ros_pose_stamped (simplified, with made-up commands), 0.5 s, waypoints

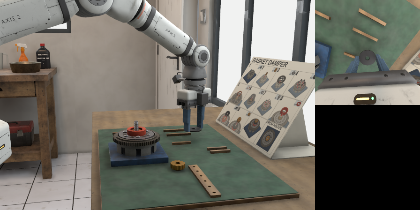R 658 391 879, 0 0 -100, 77 64 0, 51. Base. Camera 522 -593 1155, 2 98 -21, 100 -2 0
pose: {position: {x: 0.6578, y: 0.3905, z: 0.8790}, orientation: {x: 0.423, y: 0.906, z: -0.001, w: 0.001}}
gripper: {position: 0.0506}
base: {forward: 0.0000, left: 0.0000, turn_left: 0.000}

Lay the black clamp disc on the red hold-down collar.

pose: {position: {x: 0.5167, y: 0.2827, z: 0.9555}, orientation: {x: 0.423, y: 0.906, z: -0.003, w: 0.000}}
gripper: {position: 0.0412}
base: {forward: 0.0002, left: 0.0000, turn_left: 0.000}
